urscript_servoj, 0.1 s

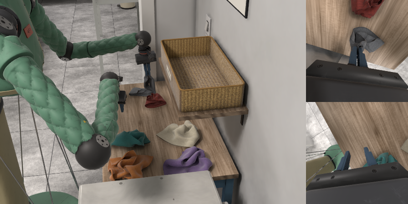R joints 46 40 -85 128 46 -70 11, 482 10 901, 9 37 -93, 97 -25 -1, 43. L joints 14 38 -18 110 39 -103 -58, 672 364 902, 8 0 -100, -99 -8 -8, 4. Torso joints 856. Base. Camera 495 -1550 1871, 9 85 -52, 99 -12 -3
servoj([0.8093, 0.7027, -1.4769, 2.2361, 0.7946, -1.2155, 0.1906]) # right
rq_move(156) # right
servoj([0.2375, 0.6600, -0.3176, 1.9220, 0.6878, -1.7984, -1.0175]) # left
rq_move(245) # left
set_torso([0.856])
set_base([0.000, 0.000, 0.0000])

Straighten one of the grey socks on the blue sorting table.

servoj([0.2863, 0.6271, -0.3225, 1.8654, 0.6772, -1.8374, -0.9759]) # left
rq_move(255) # left
set_base([0.000, 0.000, -0.0002])
